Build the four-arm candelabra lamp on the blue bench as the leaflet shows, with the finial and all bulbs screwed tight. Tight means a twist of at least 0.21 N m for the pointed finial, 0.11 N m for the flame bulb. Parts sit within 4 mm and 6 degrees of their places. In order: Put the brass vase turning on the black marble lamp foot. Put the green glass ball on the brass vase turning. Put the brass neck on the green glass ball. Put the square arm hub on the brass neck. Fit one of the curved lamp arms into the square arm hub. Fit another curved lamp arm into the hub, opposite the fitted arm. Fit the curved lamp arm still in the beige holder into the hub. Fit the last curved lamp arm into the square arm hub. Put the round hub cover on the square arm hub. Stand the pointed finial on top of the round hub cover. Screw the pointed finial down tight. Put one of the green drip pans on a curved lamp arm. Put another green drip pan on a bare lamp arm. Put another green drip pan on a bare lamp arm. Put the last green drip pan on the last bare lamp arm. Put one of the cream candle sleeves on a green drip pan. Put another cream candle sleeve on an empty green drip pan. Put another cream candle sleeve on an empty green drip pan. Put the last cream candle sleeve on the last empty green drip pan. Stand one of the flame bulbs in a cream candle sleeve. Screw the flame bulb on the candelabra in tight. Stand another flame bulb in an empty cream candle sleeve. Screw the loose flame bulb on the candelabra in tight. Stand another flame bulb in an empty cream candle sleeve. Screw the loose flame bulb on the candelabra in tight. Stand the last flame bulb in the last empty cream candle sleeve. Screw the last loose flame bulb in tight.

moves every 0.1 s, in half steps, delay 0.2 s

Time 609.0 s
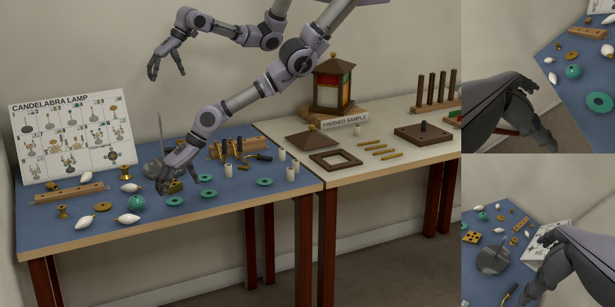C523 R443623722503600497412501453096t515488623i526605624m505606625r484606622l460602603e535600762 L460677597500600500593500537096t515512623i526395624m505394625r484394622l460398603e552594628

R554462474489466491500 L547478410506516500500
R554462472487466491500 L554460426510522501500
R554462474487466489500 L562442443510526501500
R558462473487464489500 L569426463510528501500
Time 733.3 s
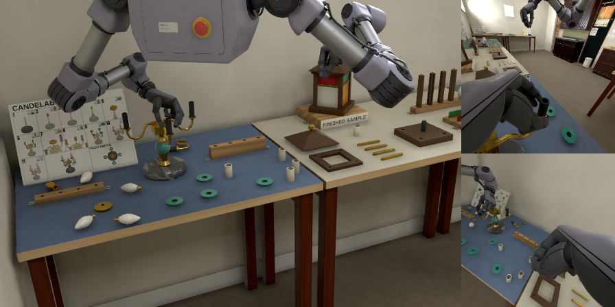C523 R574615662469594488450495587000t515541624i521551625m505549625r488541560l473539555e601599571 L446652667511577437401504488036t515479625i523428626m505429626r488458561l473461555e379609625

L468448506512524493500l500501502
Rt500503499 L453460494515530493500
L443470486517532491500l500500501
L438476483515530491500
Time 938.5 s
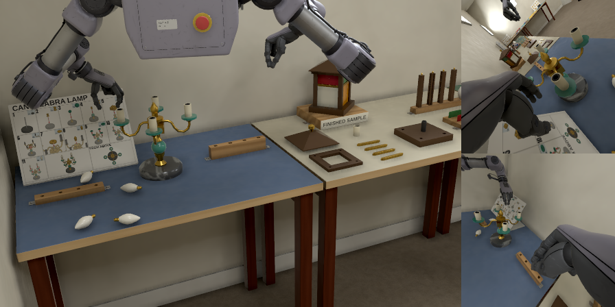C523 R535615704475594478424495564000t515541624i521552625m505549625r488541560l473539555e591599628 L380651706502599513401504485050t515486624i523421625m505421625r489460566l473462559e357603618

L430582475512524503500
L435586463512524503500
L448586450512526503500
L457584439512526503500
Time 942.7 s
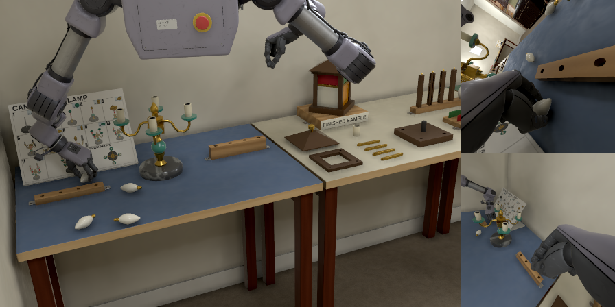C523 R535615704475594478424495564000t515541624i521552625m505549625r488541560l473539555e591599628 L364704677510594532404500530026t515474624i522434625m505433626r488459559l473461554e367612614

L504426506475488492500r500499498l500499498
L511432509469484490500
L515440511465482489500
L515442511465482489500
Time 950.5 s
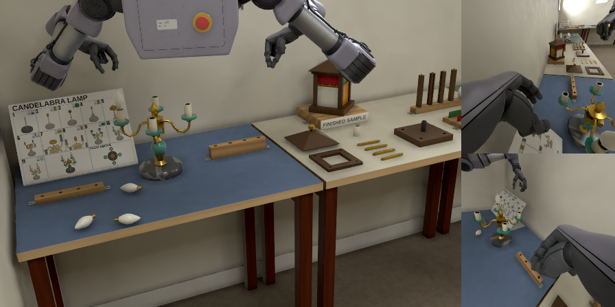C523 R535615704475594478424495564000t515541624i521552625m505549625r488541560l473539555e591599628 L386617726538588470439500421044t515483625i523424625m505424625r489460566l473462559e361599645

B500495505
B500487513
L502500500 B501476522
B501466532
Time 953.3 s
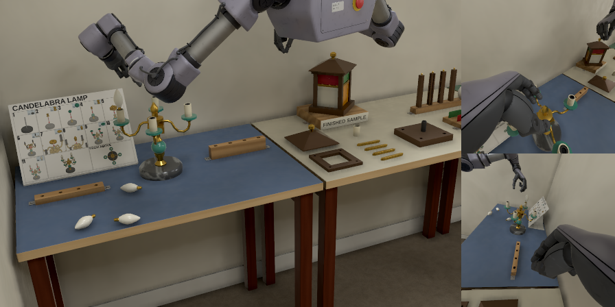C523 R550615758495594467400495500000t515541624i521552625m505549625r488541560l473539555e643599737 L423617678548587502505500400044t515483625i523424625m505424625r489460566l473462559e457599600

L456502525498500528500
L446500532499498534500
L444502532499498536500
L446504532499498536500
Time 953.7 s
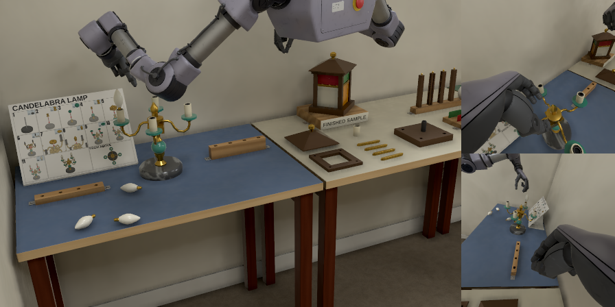C523 R550615758495594467400495499000t515541624i521552625m505549625r488541560l473539555e643599737 L415617682534594502506500400044t515483625i523424625m505424625r489460566l473462559e457600608

L448506532497500536500
L454514528497500536500
L462522523499500534500
L477516514500498522500
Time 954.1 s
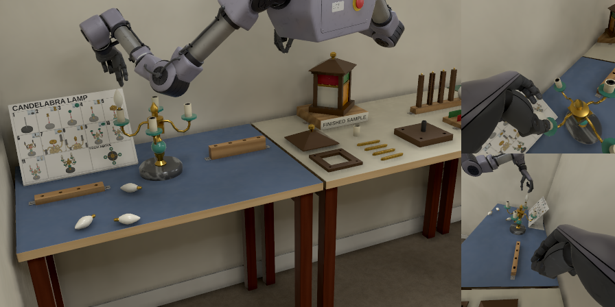C523 R550615758495594467400495499000t515541624i521552625m505549625r488541560l473539555e643599737 L404619688510600500506500400044t515483625i523424625m505424625r489460566l473462559e458601619

hold
hold
hold
hold
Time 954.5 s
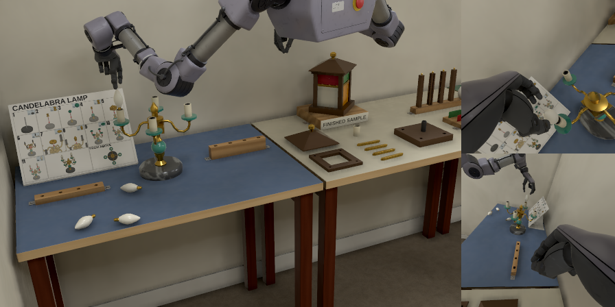C523 R550615758495594467400495499000t515541624i521552625m505549625r488541560l473539555e643599737 L400621690500600500507500400044t515483625i523424625m505424625r489460566l473462559e460602622

hold
L500502500
L498502500
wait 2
L500500500
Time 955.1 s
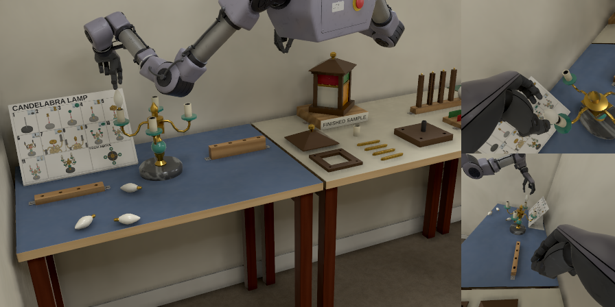C523 R550615758495594467400495499000t515541624i521552625m505549625r488541560l473539555e643599737 L400622690500600500507500400044t515483625i523424625m505424625r489460566l473462559e460602622

hold
L500514500
L500538500
L500556502
L500562502
L500548502
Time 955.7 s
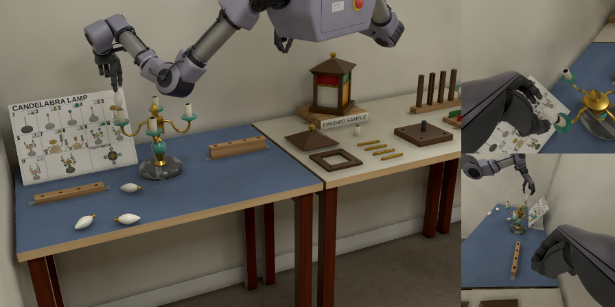C523 R550615758495594467400495499000t515541624i521552625m505549625r488541560l473539555e643599737 L400628690500600500507500400044t515483625i523424625m505424625r489460566l473462559e462604622

L500524500
hold
hold
hold
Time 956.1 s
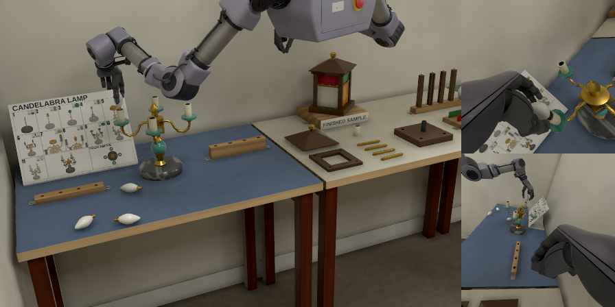C523 R550615758495594467400495499000t515541624i521552625m505549625r488541560l473539555e643599737 L400635690500600500507500400044t515483625i523424625m505424625r489460566l473462559e463606622

L500498500498488500500t500498500i500501500
L500498500498470500500t500493499i500503500m500503500
L502498500500440502500t500498500i500502500m500501500
L502500500500414502500t500495500i500503500m500502500
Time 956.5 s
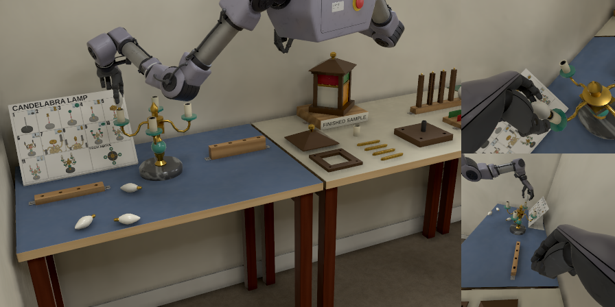C523 R550615758495594467400495499000t515541624i521552625m505549625r488541560l473539555e643599737 L400634690500600499517499401041t515481625i523425625m505425625r489460566l473462559e465607622

L502502502500400500500t500501500i500501500
L498500504500398500500t500501500
L498498502500398502500
L500500500500396502500
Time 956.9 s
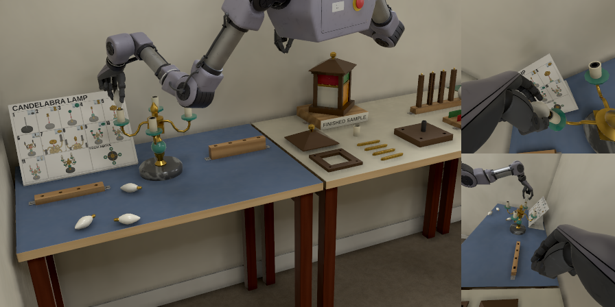C523 R550615758495594467400495499000t515541624i521552625m505549625r488541560l473539555e643599737 L400635690501600500574499433037t515479624i523427625m505427625r489460566l473462559e477614627

L500500502498396502500
L500500502498398500500
L500498502498398500500
L500500500498398500500
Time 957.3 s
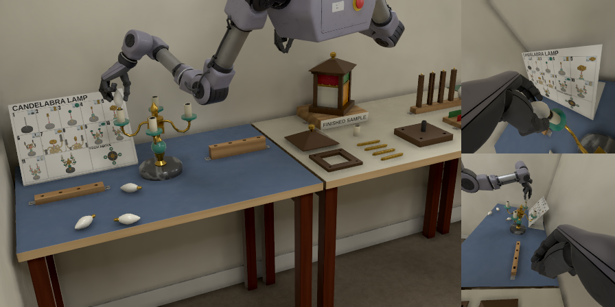C523 R550615758495594467400495499000t515541624i521552625m505549625r488541560l473539555e643599737 L400635690500600501600499502037t515479624i523427625m505427625r489460566l473462559e485614643

L498500502498398500500
L498498502498406500500
L500496500498438500500
L502498500498476500500
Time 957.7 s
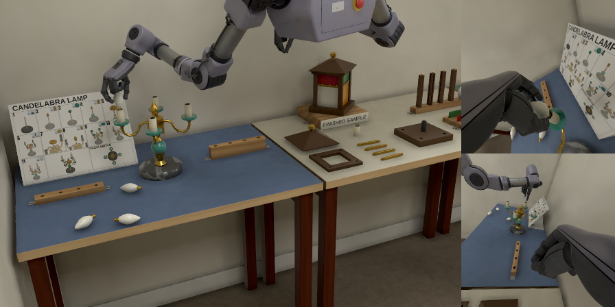C523 R550615758495594467400495499000t515541624i521552625m505549625r488541560l473539555e643599737 L400635691500600501574499567038t515479624i523427625m505427625r489460566l473462559e481604657

hold
L500500500
hold
hold
Lt500497500i500504500m500503500
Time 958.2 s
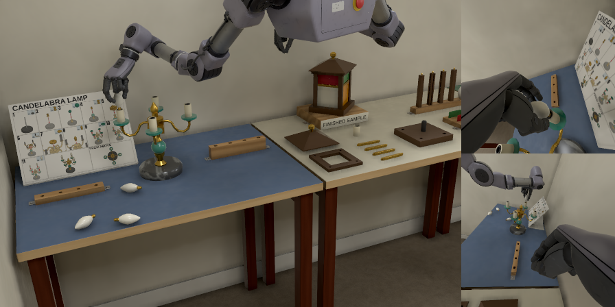C523 R550615758495594467400495499000t515541624i521552625m505549625r488541560l473539555e643599737 L400634690500600500566500575038t515479624i523427625m505427625r489460566l473462559e479601659

L498500500500502500500t500495500i500505500m500504500
Li500505500m500504500
Lt500495500i500504500m500504500
L500500500498502500500t500499500i500501500m500500501
Lt500494498i500502499m500501499r500499499l500500499
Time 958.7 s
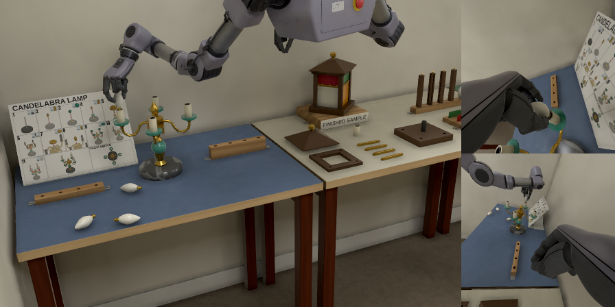C523 R550615758495594467400495499000t515541624i521552625m505549625r488541560l473539555e643599737 L399634690500600500567500574029t515476625i522432625m505431625r489460566l473462559e479601659

L500500500500504500500t501490497i500504498m500503498r500500497l500500497
L500500500500506500500t501490497m500504498
L500500498500514500500t500490498i500505499m500504499r500500497
L500500500500528500500m500504499r500500497l500500498
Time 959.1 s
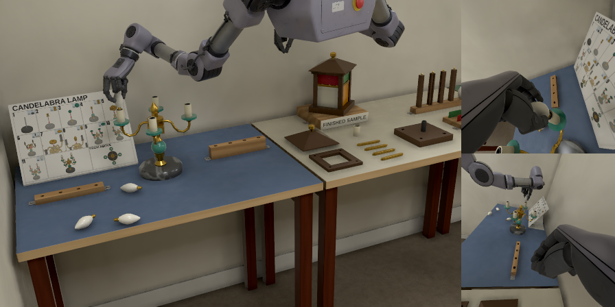C523 R550615758495594467400495499000t515541624i521552625m505549625r488541560l473539555e643599737 L400634691500600500569500573026t515474624i522433625m505432624r489460564l473462557e480602658

L500500498500560500500t500490498i500506499l500500498
L500500498500592500500t500489498m500505499r500500497l500500498
L502500498500612500500t501488497l500499498
L500500498500616500500t501486496i500506498m500505498r500499497l500499498
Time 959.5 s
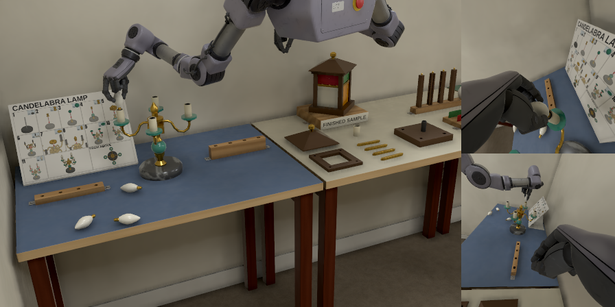C523 R550615758495594467400495499000t515541624i521552625m505549625r488541560l473539555e643599737 L400635691500600500588500548025t515474624i522434625m505432624r489460561l473462555e484609651

L500502498500614500500l500499498
L500500496500614500500r500499498l500499498
L500500496502612500500i500506499r500499499
L500500496502616500500
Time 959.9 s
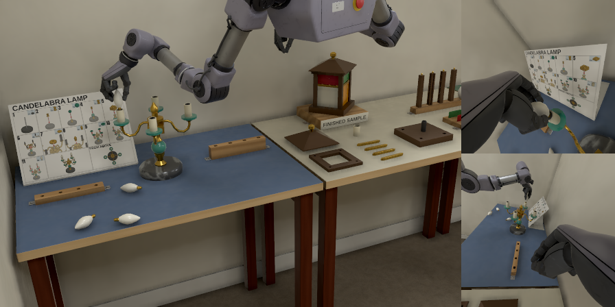C523 R551615758495594467400495500000t515541624i521552625m505549625r488541560l473539555e643599737 L400635691500600499595500469025t516474624i522434624m505433624r488459557l473461552e482615634

L498500496502612498500
L498500496500614498500t499486497r500499499l500499499
L498500496500612498500
L498500496502612498500
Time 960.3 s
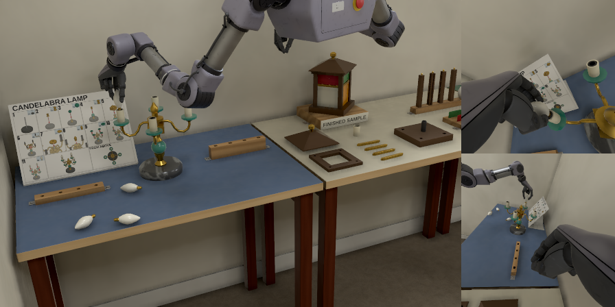C523 R550615758495594467400495500000t515541624i521552625m505549625r488541560l473539555e643599737 L400635690499600499541499409025t516473624i522434625m505433624r488458556l472460551e468610621

L496500498502614498500
L496500498500610498500
L496500500500592498500
L498500500500574498500
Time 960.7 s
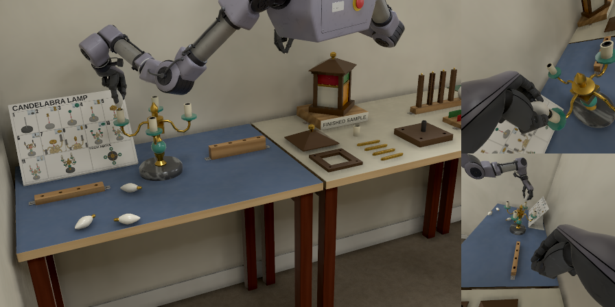C523 R551615758495594467400495500000t515541624i521552625m505549625r488541560l473539555e643599737 L400635690499600500462499407025t516472624i522433625m505432624r488457556l472460551e456596631

L498500500500564498500
L498500502498554500500
L500498502498532500500
Lt498488497i499509498m500507499
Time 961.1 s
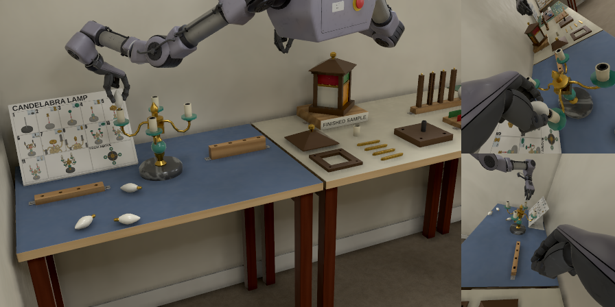C523 R550615758495594467400495499000t515541624i521552625m505549625r488541560l473539555e643599737 L400635689500600501421500439025t516472624i522433625m505432624r488457556l472460551e450579647

hold
hold
L500500504t500492498i500505499m500504499
L500500504500496500500t500498500i500501500m500500499
